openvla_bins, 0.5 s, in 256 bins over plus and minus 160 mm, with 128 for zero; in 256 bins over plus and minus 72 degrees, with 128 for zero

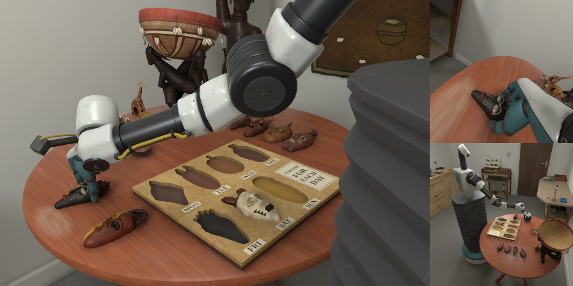R -285 104 798, 3 90 43, -64 -32 70, 35, tips 15 10 124, 15 77 125, 6 44 71, -10 40 63, -21 39 57. Base. Camera 436, -4 -90 -42

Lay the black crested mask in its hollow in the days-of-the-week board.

133 97 110 128 124 127 51 128 130 128 128 127 128 128 128 125 128 128 124 128 128 125 128 128 128
